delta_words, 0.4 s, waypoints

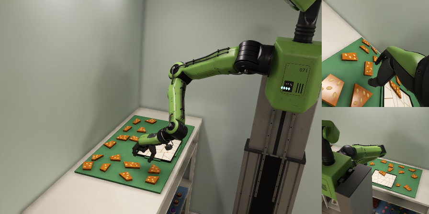R -32 696 1187, -18 96 20, -94 -23 26, 35, tips 15 12 124, 15 81 125, 6 43 74, -10 40 66. Base. Camera 1618, 3 36 93, 100 -7 0

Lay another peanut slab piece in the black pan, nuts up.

R right 46 down 5 near 90 tipaway 3 cw 5 tipright 10 open 2t500499500i500501500m500500499r500500500 B500500500
